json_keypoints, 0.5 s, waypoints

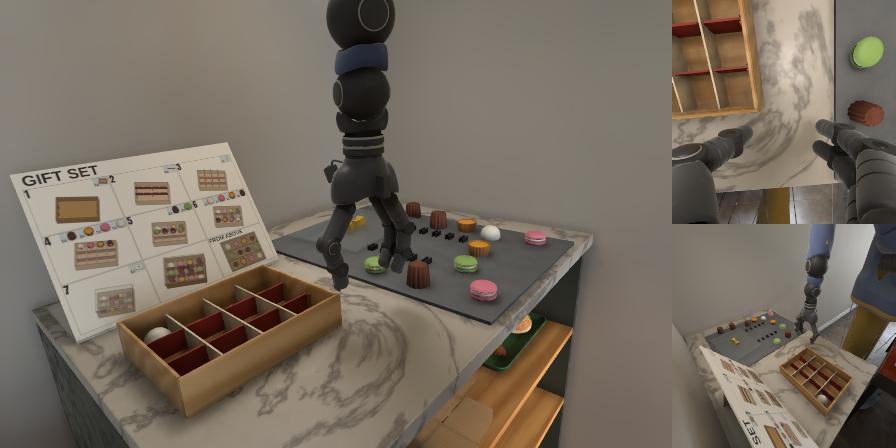R 149 -693 957, 1 -1 -100, -91 -42 -1, 80, tips 0 -52 176, 15 51 178, -15 50 178. Base. Camera 308 -107 1225, -18 -94 -30, -98 21 -6
{"arm": {"points": [147.9, -692.3, 1076.8, 194.6, -672.1, 957.1, 103.6, -714.5, 956.5], "thumb": [0.0, -52.4, 176.4], "index": [15.2, 50.7, 178.4], "middle": [-15.2, 50.2, 178.2]}, "base": [0.0, 0.0, 0.000]}

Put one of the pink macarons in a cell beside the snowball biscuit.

{"arm": {"points": [-56.3, -686.3, 1067.9, -9.1, -669.6, 947.8, -103.7, -704.4, 948.1], "index": [15.2, 50.5, 178.4], "middle": [-15.2, 49.9, 178.3]}}
